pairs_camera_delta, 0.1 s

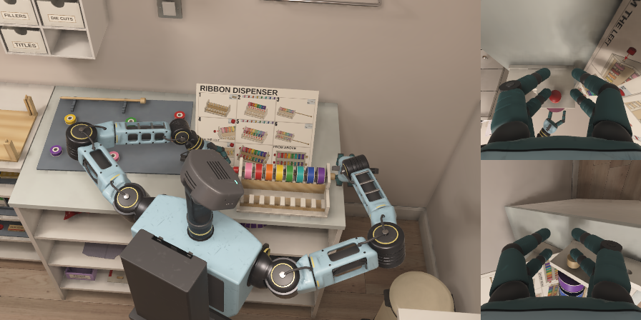R 350 36 1848, 2 6 100, -7 100 -6, 29, tips 19 -23 131, 19 23 131, -19 23 131, -19 -22 131. L -61 28 1876, 60 54 59, 7 -77 63, 30, tips 19 23 131, 19 -23 131, -19 -24 132, -19 23 131. Base. Camera 1544, 2 -63 -77

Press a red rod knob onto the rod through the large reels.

R: position x=+0 y=+0 z=+0 rotation rx=+0.0 ry=+0.0 rz=+0.2 grip=+1 thumb thumb_x=+0 thumb_y=+0 thumb_z=+0 index index_x=+0 index_y=+0 index_z=+0 middle middle_x=+0 middle_y=+0 middle_z=-1 ring ring_x=+0 ring_y=+0 ring_z=+0 | L: position x=+6 y=+9 z=-7 rotation rx=-0.1 ry=+0.0 rz=+0.1 thumb thumb_x=+0 thumb_y=+0 thumb_z=+0 index index_x=+0 index_y=+0 index_z=+0 middle middle_x=+0 middle_y=+0 middle_z=-1 ring ring_x=+0 ring_y=+0 ring_z=+0 | base forward=+0 left=+0 turn_left=+0.0
